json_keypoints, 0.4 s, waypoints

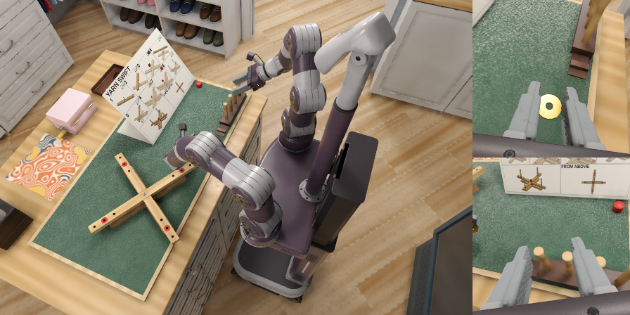R 357 -322 211, 76 28 -58, 34 -94 -1, 46. L 435 -85 116, 11 -80 -59, -99 -13 -1, 27. Base. Camera -36 528 1214, 22 -46 -86, -92 -39 -3
{"right": {"points": [265.1, -355.8, 280.9, 345.5, -290.7, 211.7, 368.0, -352.9, 211.0]}, "left": {"points": [421.1, 10.0, 187.3, 411.5, -88.6, 115.7, 457.8, -82.3, 116.1]}, "base": [0.0, 0.0, 0.000]}

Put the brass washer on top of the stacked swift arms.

{"right": {"points": [391.5, -389.8, 230.9, 475.7, -331.1, 160.5, 494.0, -394.6, 160.4]}, "left": {"points": [455.6, 144.1, 191.7, 472.7, 49.0, 119.8, 492.3, 54.7, 119.8]}}
